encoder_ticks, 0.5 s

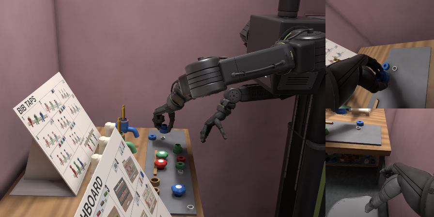R joints -54 3 10 136 24 -55 31, 207 -198 -25, -3 54 -84, 84 -44 -31, 81, tips 13 -10 103, 18 89 104, 3 90 105, -11 90 102, -24 88 86. L joints 80 14 -111 106 36 -53 73, 432 -88 74, 0 0 -100, -74 67 0, 27, tips 12 -19 104, 20 -59 105, 4 -59 105, -8 -34 48, -18 -35 43. Torso joints 758. Camera 573 1100 570, -11 -94 -33, -99 10 3
1434,2077,2160,3595,2321,1423,2396,81,13,-10,103,18,89,104,3,90,105,-11,90,102,-24,88,86,2963,2209,781,3251,2459,1445,2877,27,12,-19,104,20,-59,105,4,-59,105,-8,-34,48,-18,-35,43,758

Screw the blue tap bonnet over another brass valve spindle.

1434,2077,2159,3592,2321,1425,2395,81,13,-10,103,18,89,104,3,90,105,-11,90,102,-24,88,86,3079,2166,874,3115,2664,1377,2834,12,14,-44,96,18,-46,101,4,-47,100,-8,-35,48,-18,-35,43,759
